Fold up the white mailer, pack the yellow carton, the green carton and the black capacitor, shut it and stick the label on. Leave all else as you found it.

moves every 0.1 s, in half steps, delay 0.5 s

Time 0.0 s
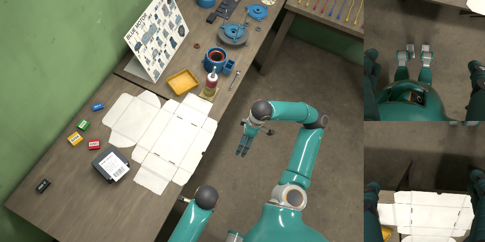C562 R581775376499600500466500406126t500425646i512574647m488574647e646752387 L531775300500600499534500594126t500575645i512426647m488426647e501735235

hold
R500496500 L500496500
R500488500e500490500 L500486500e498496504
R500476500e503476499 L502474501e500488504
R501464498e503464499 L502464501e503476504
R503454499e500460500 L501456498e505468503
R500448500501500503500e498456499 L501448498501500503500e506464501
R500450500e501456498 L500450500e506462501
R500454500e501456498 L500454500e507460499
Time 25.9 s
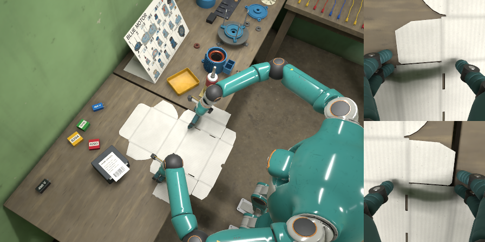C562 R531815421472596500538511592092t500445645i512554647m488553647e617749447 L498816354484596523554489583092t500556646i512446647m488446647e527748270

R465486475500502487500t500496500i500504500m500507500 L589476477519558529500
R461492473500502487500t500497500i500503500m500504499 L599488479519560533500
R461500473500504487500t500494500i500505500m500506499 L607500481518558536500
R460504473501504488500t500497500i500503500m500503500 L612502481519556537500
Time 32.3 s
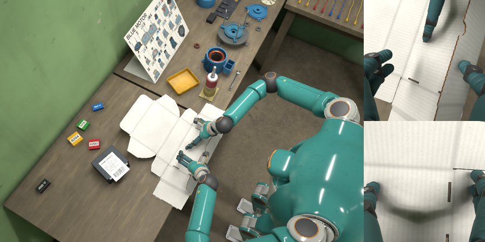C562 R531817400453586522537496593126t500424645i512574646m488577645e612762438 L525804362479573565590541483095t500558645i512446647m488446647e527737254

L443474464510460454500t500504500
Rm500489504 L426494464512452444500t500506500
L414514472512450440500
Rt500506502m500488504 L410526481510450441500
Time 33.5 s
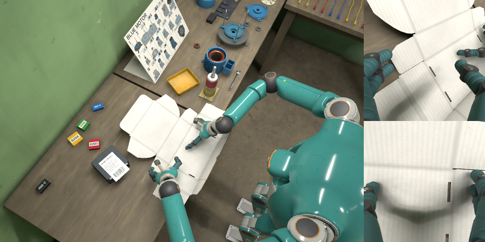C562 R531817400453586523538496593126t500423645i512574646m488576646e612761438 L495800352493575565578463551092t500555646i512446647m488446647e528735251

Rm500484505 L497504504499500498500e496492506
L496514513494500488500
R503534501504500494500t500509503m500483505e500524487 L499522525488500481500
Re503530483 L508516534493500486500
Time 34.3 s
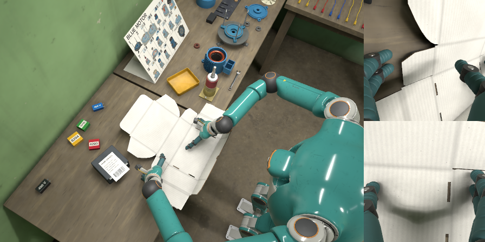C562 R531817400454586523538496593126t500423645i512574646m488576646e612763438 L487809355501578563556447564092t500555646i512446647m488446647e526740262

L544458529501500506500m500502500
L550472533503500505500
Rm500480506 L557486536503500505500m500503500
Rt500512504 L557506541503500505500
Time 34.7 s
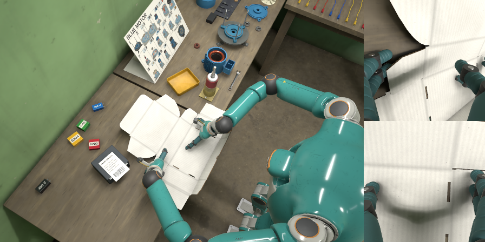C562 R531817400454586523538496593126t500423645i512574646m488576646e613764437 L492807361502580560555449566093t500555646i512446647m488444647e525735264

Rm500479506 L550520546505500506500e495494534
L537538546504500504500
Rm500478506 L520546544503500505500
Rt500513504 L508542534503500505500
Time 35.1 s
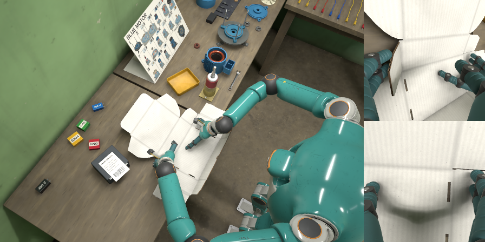C562 R531817400454586523538496593126t500423645i512574646m488576646e613764437 L502798368497579561557451566093t500555646i512445647m488445647e525727265

Rm500478506 L502526521504500503500
Rt500514505m500477506 L496490505505502497500
L486458489510504493500m500499500
L469434473512506489500
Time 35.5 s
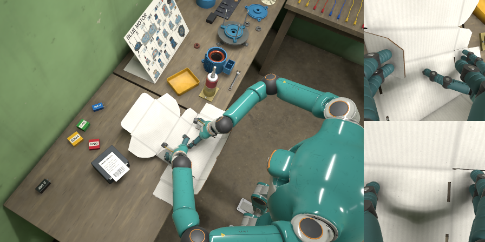C562 R531817400454586523538496593126t500423645i512574646m488576646e613764437 L512803377493577563560452564092t500555646i512445647m488446647e524729273

Rt500515505 L454430463515510486500m500499500
Rm500476506 L435442452517510485500
L423466445518510486500
Rt500515505m500476507 L418498445520512486500
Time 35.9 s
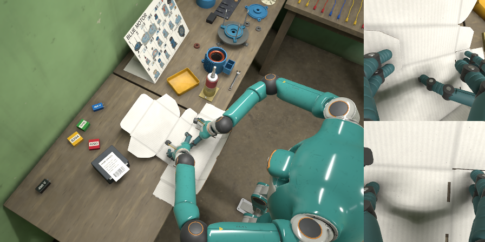C562 R531817400454586523538496593126t500423645i512574646m488576646e612764437 L513804380494575566561450562092t500555646i512446647m488447647e524730272

Rt500516506 L423530450520512486500
L440562461520512486500
L458576474516510487500
Rm500476507 L478556487509506491500
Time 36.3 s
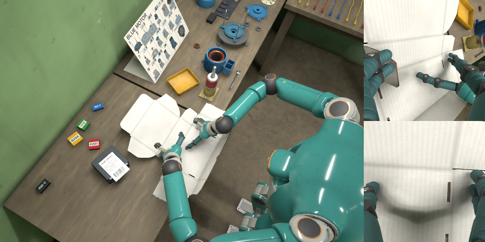C562 R531817400454586523538496593126t500424645i512574646m488575646e612764437 L502791371504567574558438552092t500555646i512446647m488446647e526734259

hold
Rm500475506 L496504502
Rt500516504m500475506
L496504502500500500500
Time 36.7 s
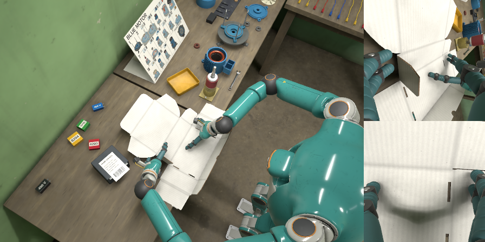C562 R531817400454586523537496593126t500424646i512574646m488575646e613764437 L489798361518554582555425538092t500555646i512446647m488446647e529752262

hold
Rm500475506 L498510501501500497500
L500524500504502491500
L504528507505504488500
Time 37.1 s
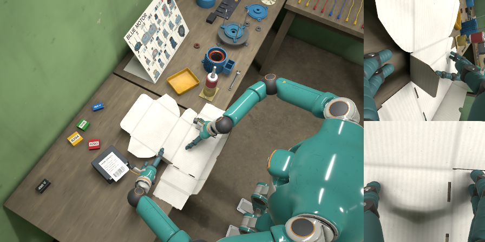C562 R531817400454586523537496593126t500424646i512574646m488575647e612764437 L487802360521552583554423535092t500555646i512446647m488446647e529754264

L509524518504504489500
Rt500516505 L512512532
L516506541
L517504547e499496521
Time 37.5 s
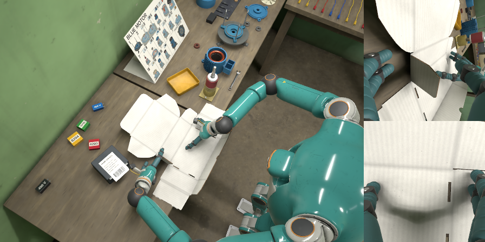C562 R531817400454586523537496593126t500424645i512574646m488574647e612764437 L487803360521551583553422534092t500555646i512446647m488446647e530756265

Rt500517506 L516504546
L515498539501500502500
L516498523500502504500
L517490507501506515500
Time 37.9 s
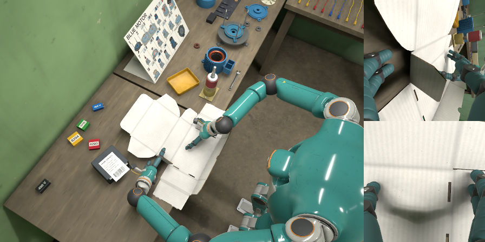C562 R531817400454586523537495593126t500424645i512574646m488574647e612764437 L490807365526547584549418531092t500555646i512446647m488446647e530759271

L524480494503510528500
Rt500516505 L532482488507514539500
L535492485507518550500
L534504483508522556500i500503501
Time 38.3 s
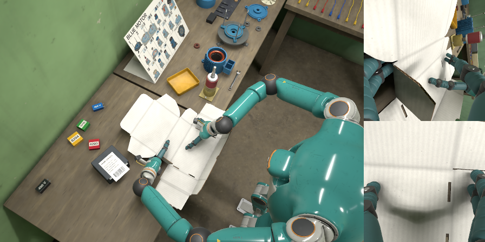C562 R531817400454586523537496593126t500425645i512574646m488574647e612764437 L494806373526547584550419530092t500555646i512445647m488446647e530758273

L534510483508524559500i500504501e510496453
L531514482508524559500i500505501e510496457
Rt500515505 L529518481508524559500i500506501
L527522482508524559500i500507501
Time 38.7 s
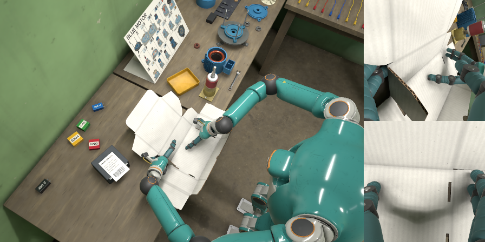C562 R531817400454586523537496593126t500425646i512574646m488574647e612764437 L500803371521551584569432524094t500555646i512443646m488445647e530756262

L525526483506522560500i500507501
Rm500477505 L522526482506522560500i500508501
L520528481506524560500
L515528486505520549500i500508501
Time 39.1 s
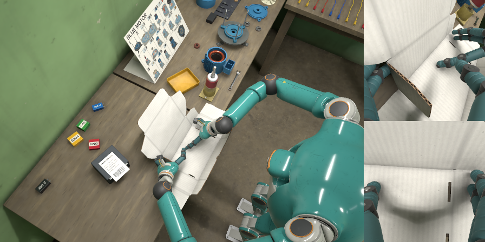C562 R530817400454586523537496593126t500425646i512574646m488574647e612764437 L507805366512553584594467507094t500555646i512442646m488445647e533756251

Rt500514505m500477506 L511532495501512529500
L504536500499506512500
L501538502i500507501
Rt500514504m500478506 L499534498
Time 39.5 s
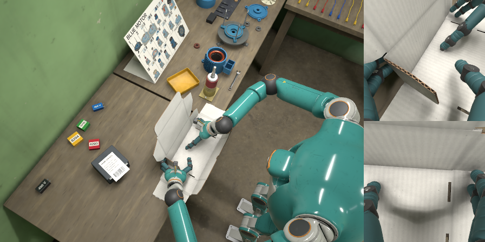C562 R531817400454586523537495593126t500425646i512574646m488573647e612764437 L512810361502552586599510492093t500555646i512444646m488445647e537759244

L501534497
hold
Lt500502500
Rm500479506 Lt500503500i500507501
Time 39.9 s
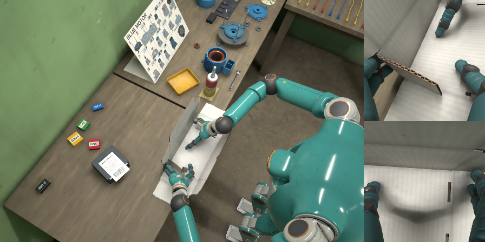C562 R531817400454586523537495593126t500424646i512574646m488573647e612764437 L514815360499549587595529485093t500555646i512445646m488445647e540764243

R504530504t500513504e500518491 L496534497
R504522504e502520490 L496540497t500504500
R510508506504498494500t500507502i500499500m500490503e507516496 L498542496t500504500i500507501
R519494511503490492500e516512505
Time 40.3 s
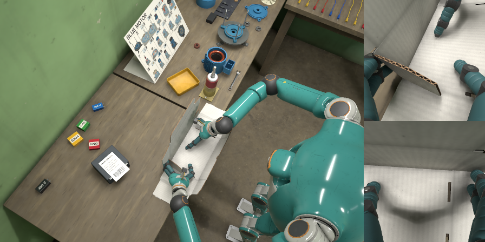C562 R531817400453585523537495593126t500425645i512574646m488573647e612764437 L514815360501549587595527484091t500553645i512445646m488445647e540765243

R534486523504474489500t500506502i500496501m500499500e537498528 Lt500505500
R556480539502456486500t500515504i500487504m500495501 Lt500505501i500506501
R565480552501446484500t500527504i500477505m500485502
R563488562499442485500t500534502i500472504m500477502
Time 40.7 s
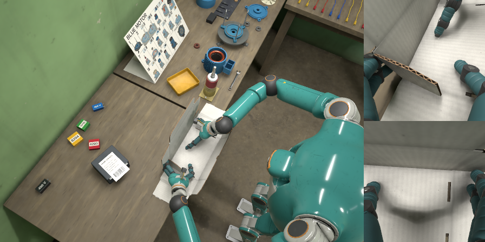C562 R531817400454586523537495593126t500425646i512574646m488570648e613766437 L514816360501548588595526484091t500554645i512446647m488445647e540766243

R548490572498440487500t500492496i500504497m500506496 Lt500505501i500505501
R531492579498440492500t500480495i500514496m500515496
R509498576497440495500t500488497i500508497m500508497
R484504566496440496500t500493497i500504498m500504498 Lt500506500i500505500
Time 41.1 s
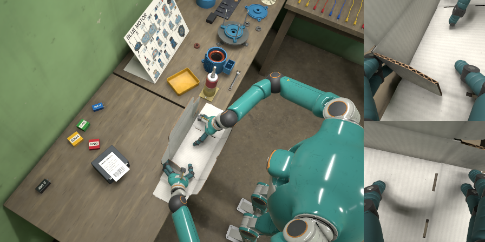C562 R541813406457589514514491599110t500437649i512566649m488563650e625762447 L514816360502549587596525484091t500554645i512447647m488445647e540766243

R465506542495440498500t500501498i500500498m500500498 Li500504500
R461508511495438503500i500499498m500500498
R470510486496440504500t500503499i500498499m500498499
R486510471494444505500i500496500m500496500e472508489
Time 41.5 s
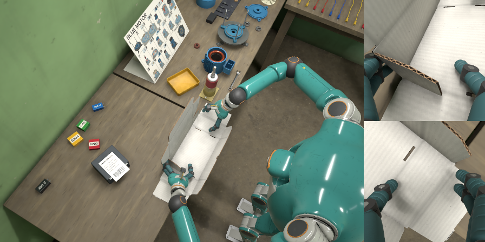C562 R550811421462593496470492595106t500439648i512562649m488562649e640751457 L514816360502549587596525484091t500554646i512447647m488445647e540766243

R508506462491464505500t500504500i500495500m500495500 Lt500507500i500503500
R533498459488494499500i500495500m500495500
R547496451489508496500 Lt500507499
R541496443t500502501i500496501m500496501 Li500503500
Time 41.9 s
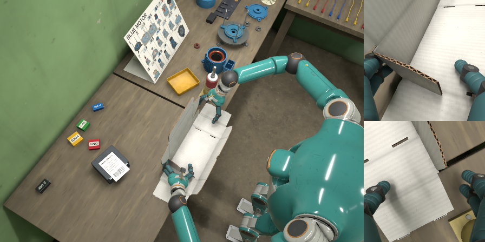C562 R544812427469592477432495573104t500440646i512560647m488561647e634751455 L514816360502549587596525484091t500554646i512447647m488445647e540766243

R521498435497502499500t500511501i500489501m500490501
R500500433t500520500i500482501m500484501
R477502438t500519499i500482500m500485500 Lt500507500i500502500
R456504448t500492499i500504499m500507499
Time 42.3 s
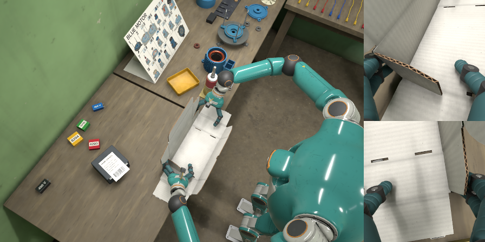C562 R548812418472590465420498560095t500443645i512556646m488556646e637752456 L514816360502549587596525484091t500555646i512447647m488445647e540766243

R448506464i500512499 Lt500508500
R450506481i500517499
R469496500501502502500i500513499
R497480520i500510499 Li500503500
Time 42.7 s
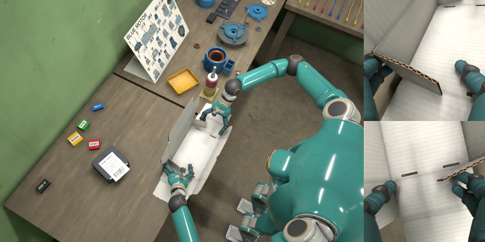C562 R551811404472589464421499561072t500457646i512547647m488544647e634754454 L514816360502549587596525484091t500555645i512447647m488445647e540766243

R529456539504506504500
R560434552505510506500i500504499e573446546
R588432550505512506500i500501499e599436549
R608448541505512506500i500496500
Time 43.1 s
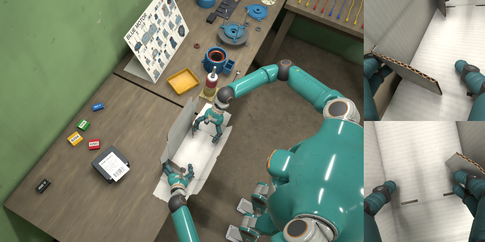C562 R542811397472589464421500561090t500446646i512553647m488553647e625756450 L514816360502549587596524484092t500555645i512445647m488445647e540766243

R605492530505510506500i500494501
R583548523505510506500 Lt500508500
R540576518505512504500
R489570519504512503500
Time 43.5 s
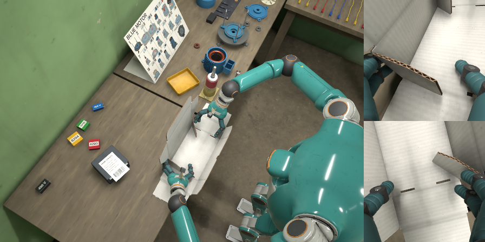C562 R550800406466589469425494565095t500445646i512561646m488554646e640746458 L514816360502549587596524484092t500555645i512445646m488445647e540766243

R455542523501512502500i500499500 Li500504500
R444508526497514499500 Lt500509499
R441486521496518496500 Lt500509499
R440484506495522494500 Li500503501
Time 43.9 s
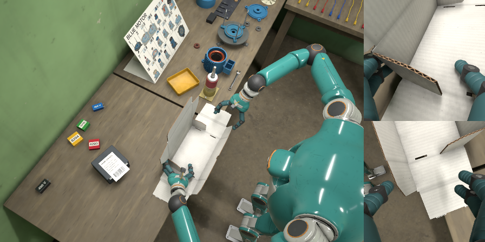C562 R570802412459588476431487571093t500445646i512555646m488554646e659742461 L514816360502549587596525484092t500554646i512445646m488445647e540766243

R444490486494524492500 Lt500509499
R452498468494524492500
R468508454495524494500t500502500
R484518443496524493500e454524481
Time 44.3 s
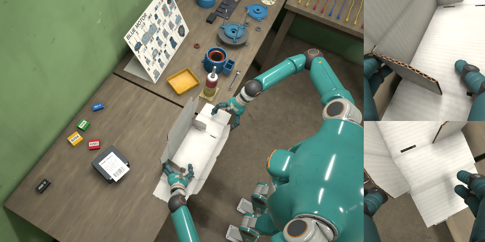C562 R562808417457588480439487578093t500444645i512554647m488554646e652748460 L514816360502549587596525484092t500555646i512446646m488445647e540766243

R503524440495522491500
R517526444496520493500
R517520462496516496500t500499500 Lt500509500
R505504488 Li500503500
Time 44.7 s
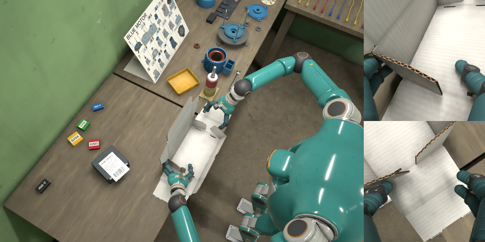C562 R551806413458589484453494588093t500444645i512554647m488554646e640753456 L514816360502549587596525484093t500555645i512446647m488445647e540766243

R500474509t500498500
R503438519
R522424529502496504500t500498500
R552436545502490513500t500498500
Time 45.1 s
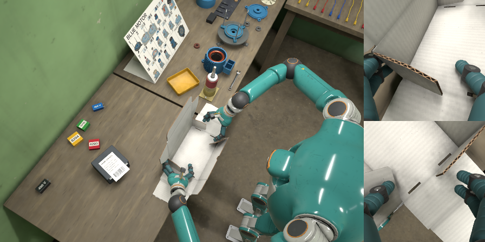C562 R552811401460591487467499594091t500446645i512554647m488554646e635758453 L514816360502549587596525484093t500555645i512446647m488445647e540766243

R581468562502482521500t500499500 Lt500509499
R600500577501478529500e680422528
R603532580504476534500
R597560572506476535500 Li500503500
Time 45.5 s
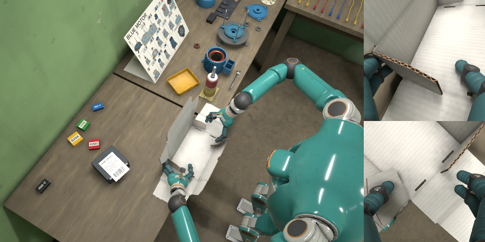C562 R554802402460591487468499595092t500445646i512554647m488554646e638752456 L514816360502549587596525484093t500555646i512446647m488445647e540766243

R584588560507478537500
R572610549507480537500
R554596531507484528500
R525548514505492513500
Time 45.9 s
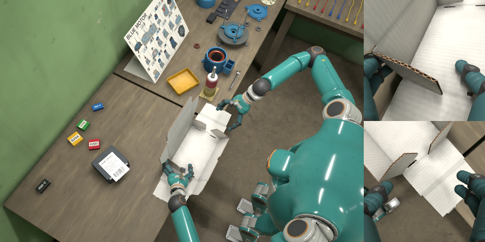C562 R572797416447583483457491590093t500444646i512554647m488554646e672736461 L514816360502549587596524484092t500555646i512446647m488445647e540766243

R502512504
hold
R498502501 Lt500509499
hold
